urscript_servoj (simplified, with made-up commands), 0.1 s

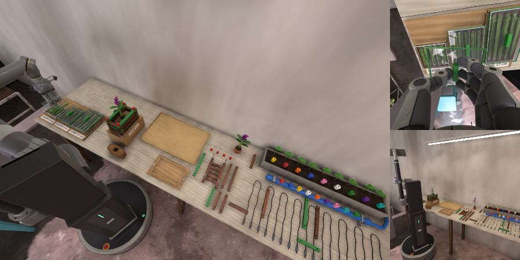R joints -28 73 -76 83 -77 -98 -34, 675 -127 189, -1 5 -100, -98 -21 0, 10, tips 0 -17 176, 30 13 177, 0 17 179, -30 14 177. Torso joints 837. Base. Camera -623 -224 1139, 40 -43 -81, -67 -74 6
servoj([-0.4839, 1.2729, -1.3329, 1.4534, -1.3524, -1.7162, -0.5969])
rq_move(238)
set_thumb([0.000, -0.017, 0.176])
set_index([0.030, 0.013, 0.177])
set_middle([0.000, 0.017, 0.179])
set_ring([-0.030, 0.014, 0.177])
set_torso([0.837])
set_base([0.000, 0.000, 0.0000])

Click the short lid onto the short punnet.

servoj([-0.4115, 1.3437, -1.2660, 1.2485, -1.3361, -1.6824, -0.5787])
rq_move(255)
set_thumb([0.000, -0.015, 0.175])
set_index([0.030, 0.014, 0.177])
set_middle([0.000, 0.012, 0.177])
set_base([0.000, 0.000, 0.0001])
